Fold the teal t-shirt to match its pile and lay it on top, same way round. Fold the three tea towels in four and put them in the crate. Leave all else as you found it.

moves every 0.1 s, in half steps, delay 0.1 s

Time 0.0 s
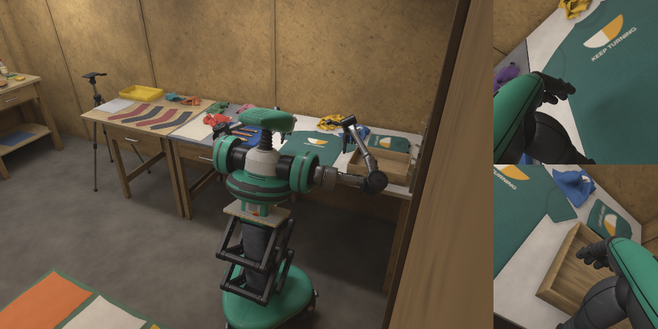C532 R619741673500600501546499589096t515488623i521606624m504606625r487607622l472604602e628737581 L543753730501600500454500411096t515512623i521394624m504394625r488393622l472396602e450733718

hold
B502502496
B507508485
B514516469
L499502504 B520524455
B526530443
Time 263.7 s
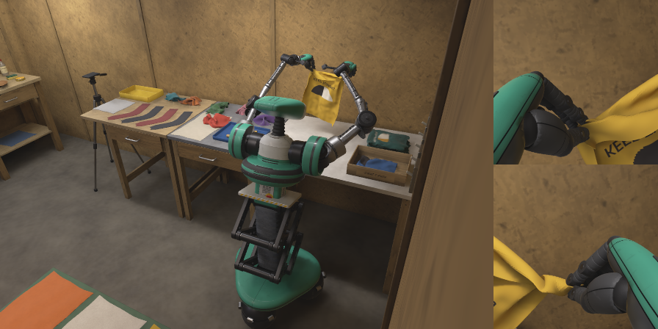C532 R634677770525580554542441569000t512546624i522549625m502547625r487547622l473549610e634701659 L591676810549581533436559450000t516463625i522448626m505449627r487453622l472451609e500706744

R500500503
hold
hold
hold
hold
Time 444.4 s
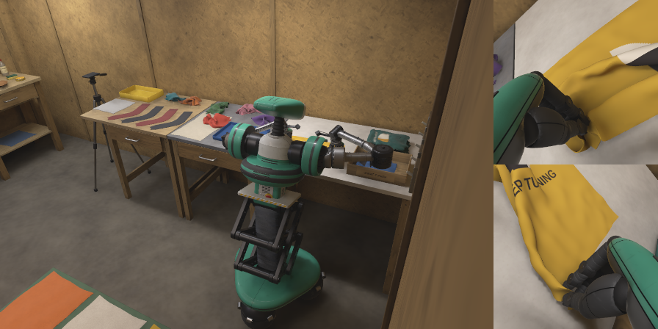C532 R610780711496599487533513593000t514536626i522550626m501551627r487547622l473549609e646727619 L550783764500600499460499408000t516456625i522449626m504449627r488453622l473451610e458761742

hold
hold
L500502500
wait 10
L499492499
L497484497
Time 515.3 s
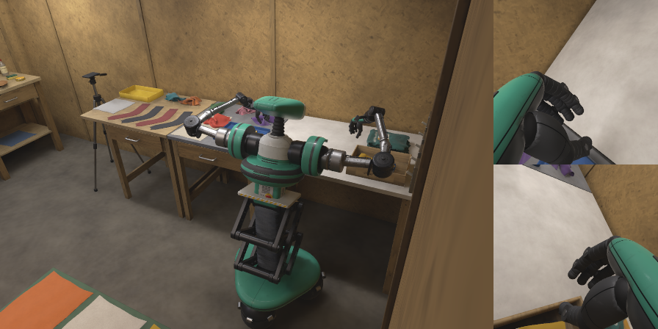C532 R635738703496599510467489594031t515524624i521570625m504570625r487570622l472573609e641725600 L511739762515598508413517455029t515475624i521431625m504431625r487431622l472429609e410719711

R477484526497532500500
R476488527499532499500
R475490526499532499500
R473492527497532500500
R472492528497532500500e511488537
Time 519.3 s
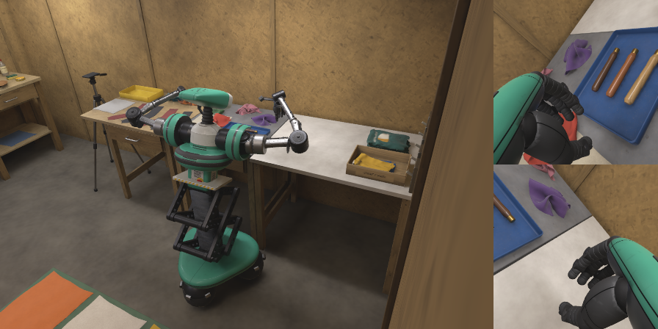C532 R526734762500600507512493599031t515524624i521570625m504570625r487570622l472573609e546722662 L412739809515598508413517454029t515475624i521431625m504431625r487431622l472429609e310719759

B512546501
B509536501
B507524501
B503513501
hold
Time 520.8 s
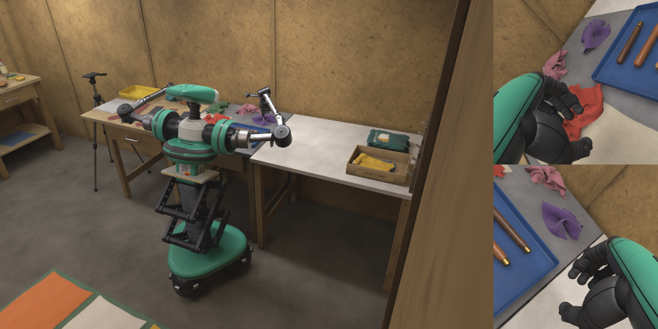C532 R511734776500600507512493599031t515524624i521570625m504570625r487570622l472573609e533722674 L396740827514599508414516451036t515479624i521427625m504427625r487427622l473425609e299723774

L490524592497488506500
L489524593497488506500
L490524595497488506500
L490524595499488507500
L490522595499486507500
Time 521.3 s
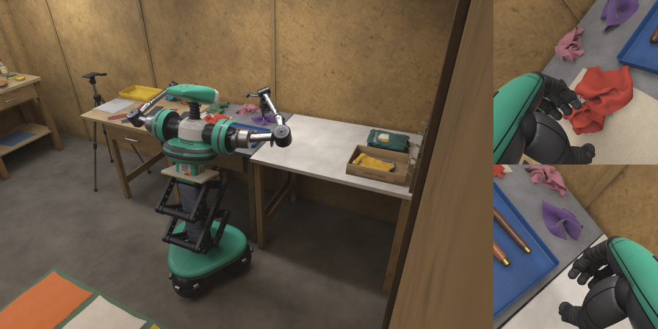C532 R511734776500600507512493599031t515524624i521570625m504570625r487570622l472573609e533722674 L394747850510599505419511442047t515484624i521422625m504422625r487421622l473420609e311738789

L490522589499488504500
L492518574499490504500
L493512555501492504500
L497506531
hold
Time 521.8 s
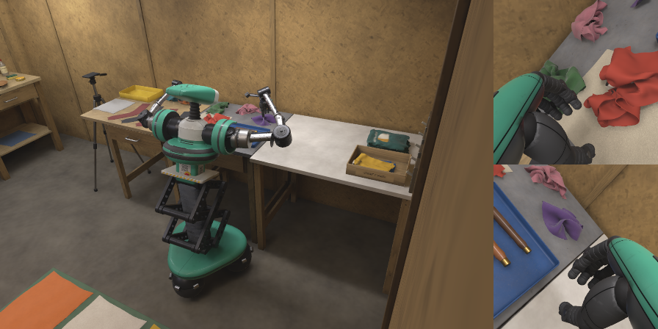C532 R511734776500600507512493599031t515524624i521570625m504570625r487570622l472573609e533722674 L391751869505600504424507435047t515484624i521422625m504422625r487421622l473420609e320742796

hold
L499498499500500500500
hold
hold
hold
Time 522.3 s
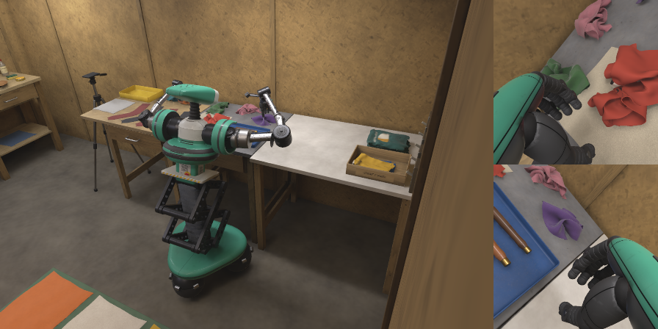C532 R511734776500600507512493599031t515524624i521570625m504570625r487570622l472573609e533722674 L391752870505600504424507435047t515484624i521422625m504422625r487421622l473420609e320742796

hold
L500498500
L500496500
hold
L500498500
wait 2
L516500493500494500500t500497500i500501500r500502500l500502500e500496500
L535502484500488500500t500493499i500503500m500501500e504498504
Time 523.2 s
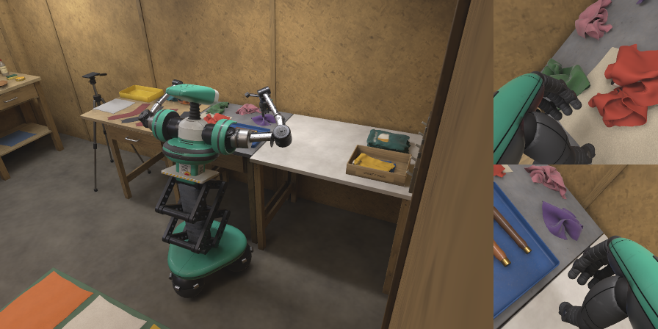C532 R511734776500600507512493599031t515524624i521570625m504570625r487570622l472573609e533722674 L391751870505600504424507435047t515484624i521422625m504422625r487421622l473420609e320742796

L556504474500482500500t500498500i500501500m500500501
L569510470499476501500t500495500i500502500m500501500
L576512469499474501500t500503500i499500500m500501500
L576518469499472501500t500503500i499500500
L573522469499472501500i500499500m500501500
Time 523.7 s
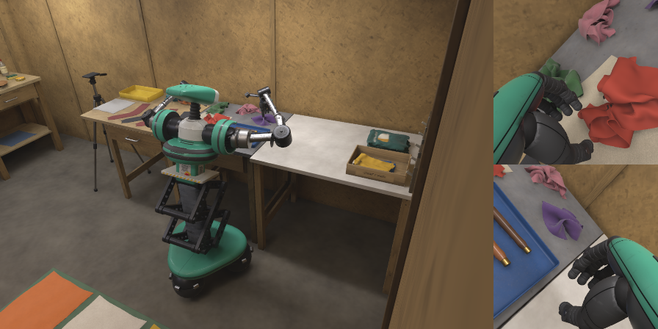C532 R511734776500600507512493599031t515524624i521570625m504570625r487570622l472573609e533722674 L407753863504600504438506422041t515480624i521424625m504423625r487423622l473422609e328744800

L572524470499472501500
L569528473499472501500i501500500
L568530474499472501500
L564532476499472501500
L564536476499472501500
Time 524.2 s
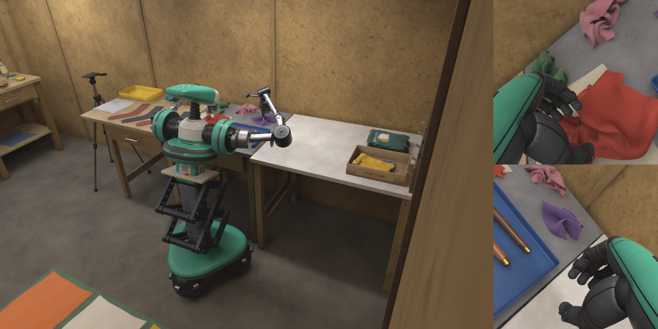C532 R511734776500600507512493599031t515524624i521570625m504570625r487570622l472573609e533722674 L425760856502600503459504409044t515483624i521424625m504424625r487423622l473422609e342748805

L559544477499472501500
L557550480499472501500
L545546483499476501500e548512503
L532536487499482501500
L517518494
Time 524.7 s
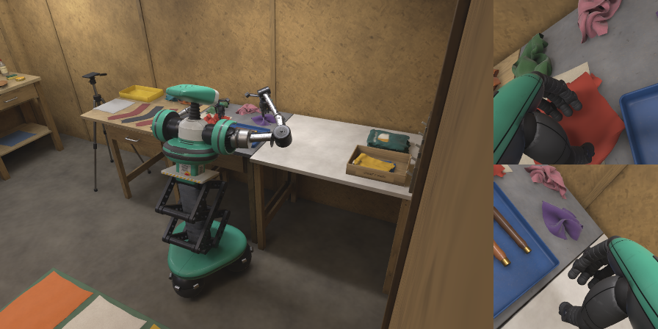C532 R511734776500600507512493599031t515524624i521570625m504570625r487570622l472573609e533722674 L439772851500600502481502402044t515483624i521424625m504424625r487423622l473422609e356752807

hold
hold
hold
L499506499
L500514497
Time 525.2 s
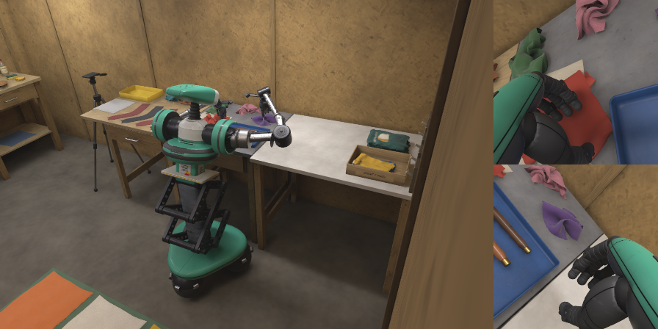C532 R511734776500600507512493599031t515524624i521570625m504570625r487570622l472573609e533722674 L440774851500600501483501401044t515483624i521424625m504424625r487423622l473422609e356753807

L500524497
L500530497501500499500
L500536497
L500536497501500499500
L500528497
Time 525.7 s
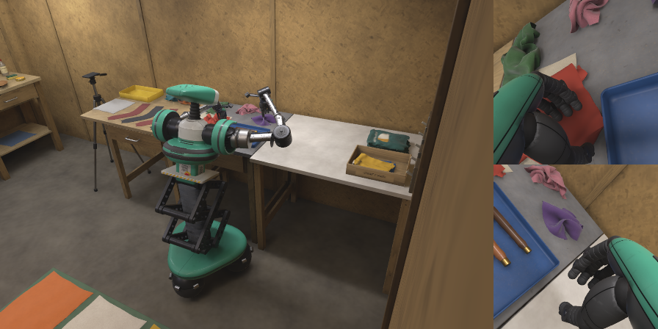C532 R511734776500600507512493599031t515524624i521570625m504570625r487570622l472573609e533722674 L440781850500600502483502401044t515483624i521424625m504424625r487423622l473422609e355756805

L500520497
hold
L499504499
hold
hold
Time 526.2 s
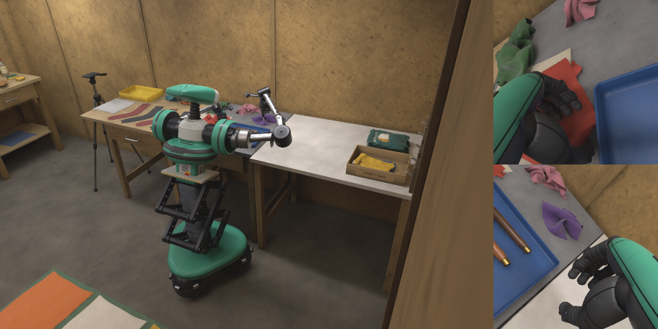C532 R511734776500600507512493599031t515524624i521570625m504570625r487570622l472573609e533722674 L440784850501600502484502401044t515483624i521424625m504424625r487423622l473422609e354757805

hold
L500500500
L500502500
hold
L500504500
L500504500
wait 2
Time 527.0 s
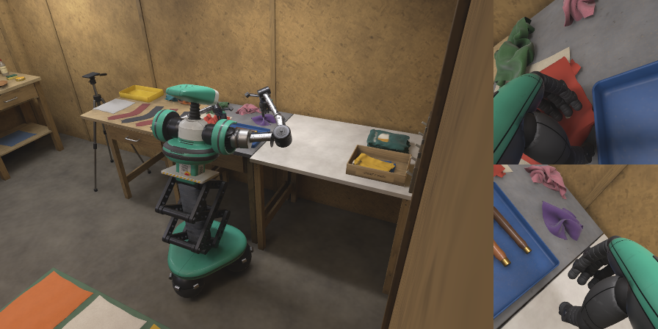C532 R511734776500600507512493599031t515524624i521570625m504570625r487570622l472573609e533722674 L440785850501600502484502401044t515483624i521424625m504424625r487423622l473422609e354758804

hold
Lt500495500i500505500m500505500r500506500l500506500
hold
Lr500506500
L500502500497500500500t500497500i500505500m500505500r500506500l500505500
Lt500497500r500506500l500505500
Lt500497500i500505500m500504500r500506500l500505500
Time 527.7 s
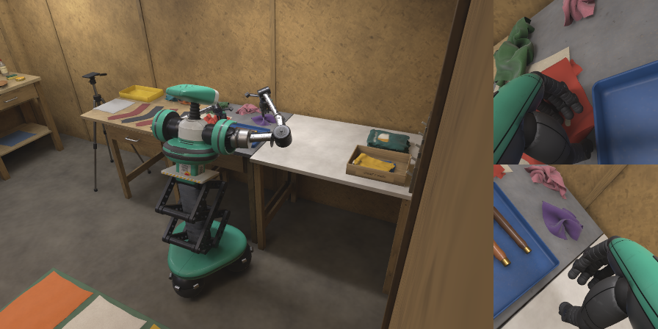C532 R511734776500600507512493599031t515524624i521570625m504570625r487570622l472573609e533722674 L440785850501600501484502401033t515478624i521430625m504430625r487431622l472429609e355758804

L499504499t500497500i500505500m500505500r500506500l500505500
Lt500496500i500505500r500506500l500505500
Li500505500m500505500r500506500l500505500
Lt500496500i500505500m500505500r500506500l500505500
Lt500496500i500505500m500505500r500506500l500505500
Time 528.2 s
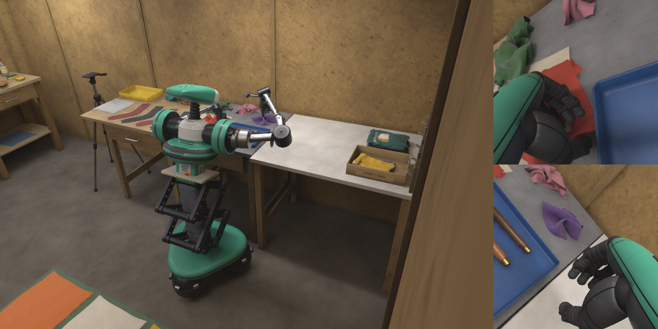C532 R511734776500600507512493599031t515524624i521570625m504570625r487570622l472573609e533722674 L440785850501600501484502401021t515473624i521436625m504436625r487441622l472437609e354758804

L501506499t500496500i500505500m500505500r500506499l500505500
Lt500496500i500505500m500505500r500506499l500505500
L500504497t500496500i500505500m500505500r500506500l500505500
Lt500496500i500505500m500505500r500505500l500505500
L499506499t500495500i500505500m500505500r500504500l500505500
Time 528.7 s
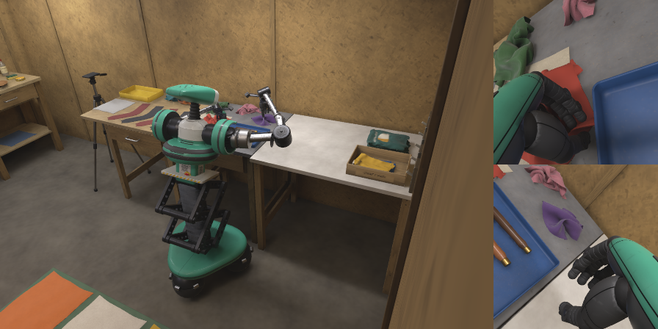C532 R511734776500600507512493599031t515524624i521570625m504570625r487570622l472573609e533722674 L440785850501600502484502401009t515467624i521443626m504444625r487450622l472445609e354758804

Lt500495500i500506500m500505500l501505500
Lt500495500i500506500m500505500l501504500
L499504499t500494500i500506499m500506500
Lt500493499i500505498m500504499
Lt500491497i499506498
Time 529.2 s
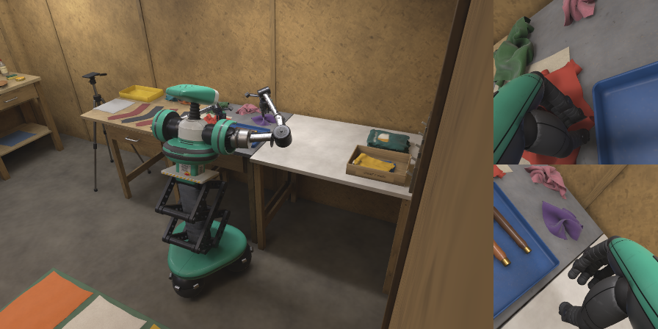C532 R511734776500600507512493599031t515524624i521570625m504570625r487570622l472573609e533722674 L440785850501600501484502401001t515465625i522450626m504449627r487453622l473451609e354758804

Lt501479492i498513495m501506496
Lt503468486i497518492m501509495
Lt504466484i497519491m501510495
hold
L500506500
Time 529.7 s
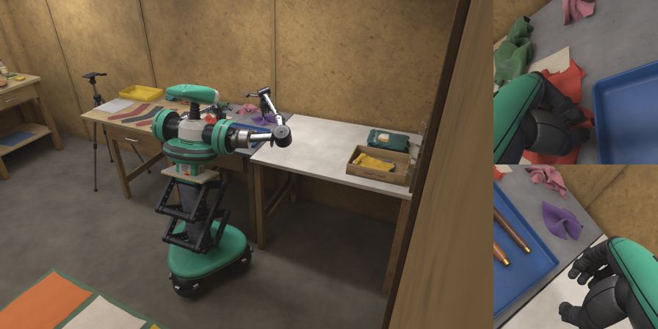C532 R511734776500600507512493599031t515524624i521570625m504570625r487570622l472573609e533722674 L440785850501600501484501401000t516463625i522451625m505450626r487453621l473451609e354758804

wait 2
L496488504
L492468509501502501500
L486438514506504500500t503467484
L479420516507506499500
L476412518507506499500
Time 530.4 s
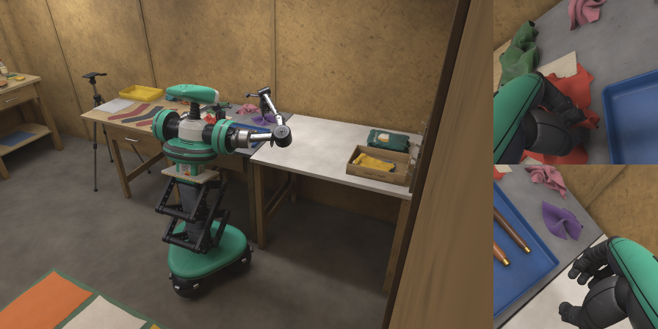C532 R511734776500600507512493599031t515524624i521570625m504570625r487570622l472573609e533722674 L438777852501600503482503402000t516462625i522451625m505451625r487453621l473451609e353754806

L475412520510508499500e482462510
L472414523511510497500
L470414524516512496500
L470416524517514494500
L470414524520514494500
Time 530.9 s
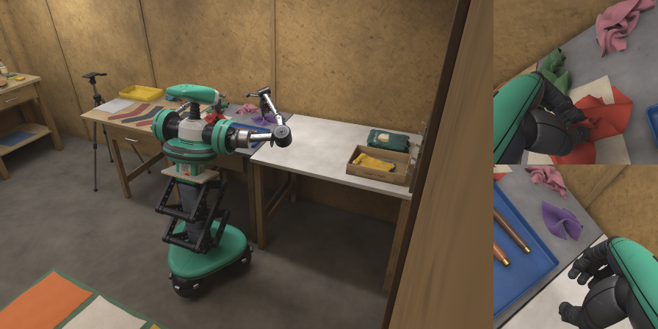C532 R511734776500600507512493599031t515524624i521570625m504570625r487570622l472573609e533722674 L431755858504599514474514405000t516462625i522451625m505451625r487453621l473451609e347746807

L472414523520514494500
L476414518521512493500
L480414511520510491500e476474499
L483412506520508491500e479472499
L483410503518508493500
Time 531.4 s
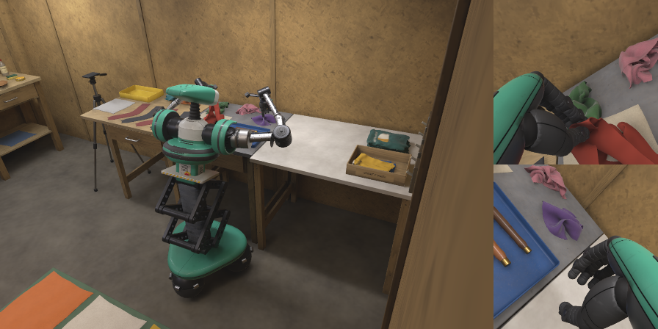C532 R511734776500600507512493599031t515524624i521570625m504570625r487570622l472573609e533722674 L425733863512595530465532412000t516462625i522451625m505452625r487453621l473451609e340740807

L484410501518508493500
L484410501518506490500
L484410499518506490500
L486408497520506491500
L487408496520506491500
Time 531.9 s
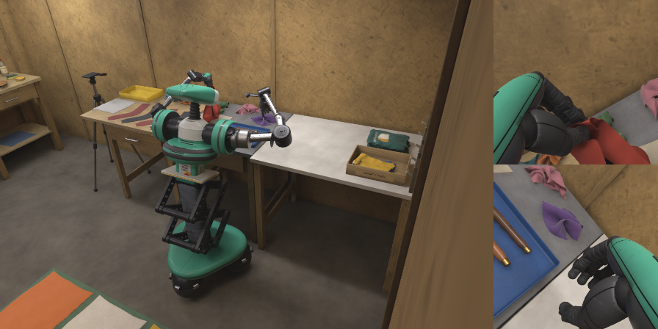C532 R511734776500600507512493599031t515524624i521570625m504570625r487570622l472573609e533722674 L422710864520587544463548421000t516462625i522451625m505452625r487453621l473451609e339734807

L490408493518506490500
L493410493518506490500e501472501
L493410493518506490500e504470501
L494410492518504490500e508470503
L496410490517506489500
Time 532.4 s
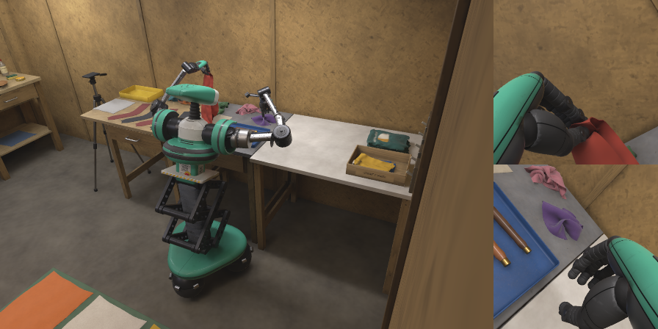C532 R511734776500600507512493599031t515524624i521570625m504570625r487570622l472573609e533722674 L420686863530577556463564432000t516462625i522451625m505452625r487453621l473451609e340727808

L497410489516506490500
L497408486517506489500
L496408484518504490500
L499410484518506490500
L500414483516506490500
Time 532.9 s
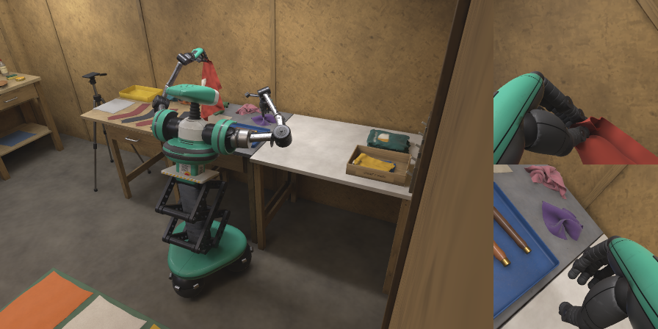C532 R511734776500600507512493599031t515524624i521570625m504570625r487570622l472573609e533722674 L419663860538565565467576444000t516462625i522451625m505452625r487453621l473451609e345719808

L501428484511504491500
L500448489510502493500
L500472494
hold
L500498500
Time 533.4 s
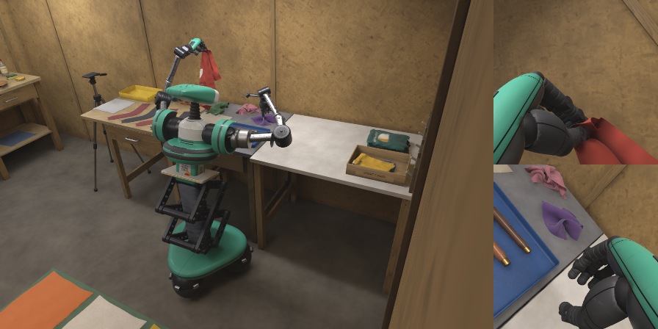C532 R511734776500600507512493599031t515524624i521570625m504570625r487570622l472573609e533722674 L420649857544558569469582451000t516462625i522450625m505452625r487453621l473451609e348715808

hold
hold
hold
hold
hold
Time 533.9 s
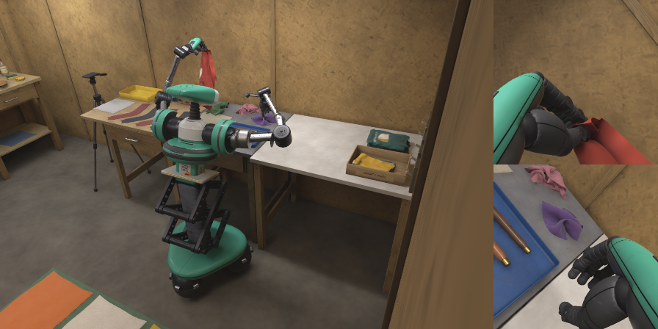C532 R511734776500600507512493599031t515524624i521570625m504570625r487570622l472573609e533722674 L420649857544558569470582451000t516462625i522450625m505452625r487453621l473451609e349715808

hold
hold
hold
hold
hold
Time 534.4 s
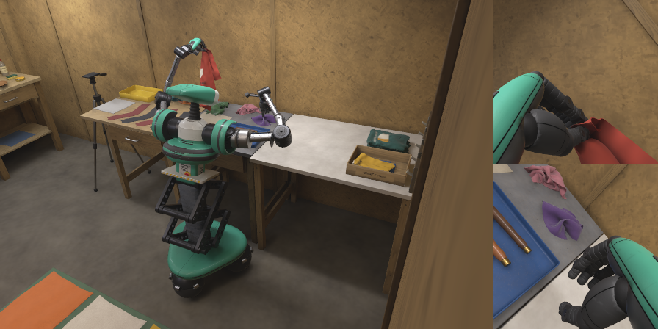C532 R511734776500600507512493599031t515524624i521570625m504570625r487570622l472573609e533722674 L420649857544558569470582451000t516462625i522450625m505452625r487453621l473451609e349715808

hold
hold
hold
hold
hold
